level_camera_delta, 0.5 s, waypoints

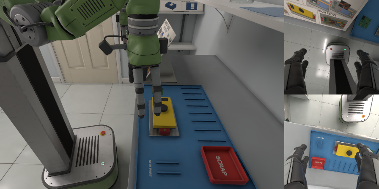R 2 229 320, 0 100 0, -20 0 98, 126, tips 18 -74 147, 18 74 147, -18 74 147, -18 -74 147. L -78 258 814, 0 100 0, 20 0 -98, 126, tips 18 74 147, 18 -74 147, -18 -74 147, -18 74 147. Base. Camera 465, 0 59 80, 100 0 0

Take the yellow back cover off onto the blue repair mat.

R517514528500506500480t500513500i500486500m500486500r500514500 L500500500 B500500500
